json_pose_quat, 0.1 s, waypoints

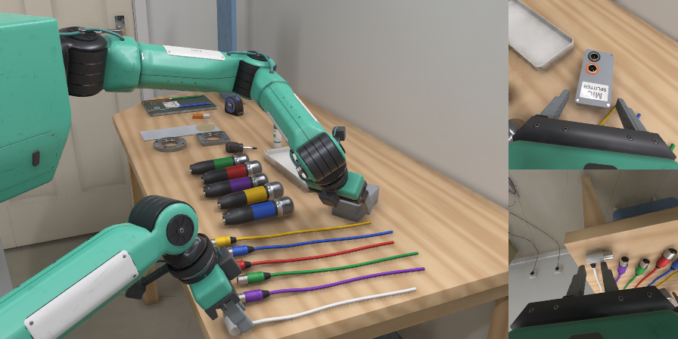R 566 85 31, 31 39 -87, -78 63 1, 28. L 571 504 38, 4 67 -74, 100 -6 0, 89. Camera 893 -409 535, -48 78 -40, 85 52 0
{"right": {"position": [0.566, 0.085, 0.031], "rotation": [0.231, -0.417, 0.871, 0.115], "gripper": 0.028}, "left": {"position": [0.571, 0.504, 0.038], "rotation": [0.246, -0.678, -0.641, -0.261], "gripper": 0.089}}

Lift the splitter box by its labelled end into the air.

{"right": {"position": [0.567, 0.088, 0.025], "rotation": [0.235, -0.413, 0.872, 0.115]}, "left": {"position": [0.569, 0.509, 0.032], "rotation": [0.244, -0.678, -0.641, -0.263]}}
